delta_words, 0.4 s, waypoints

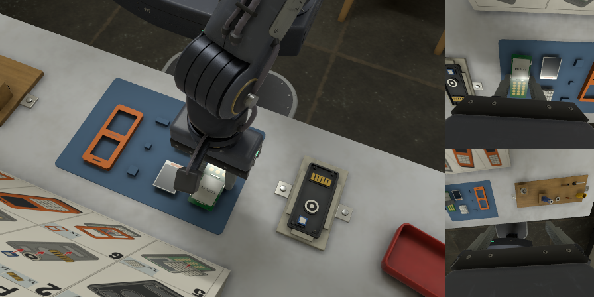R -312 311 474, 0 100 0, -92 0 40, 110. L 5 566 283, 0 100 0, -90 0 44, 39. Camera 1386, 3 87 50, 100 -3 0

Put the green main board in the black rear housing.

R right 0 L right 18 up 28 near 5 tipaway 0 close 5
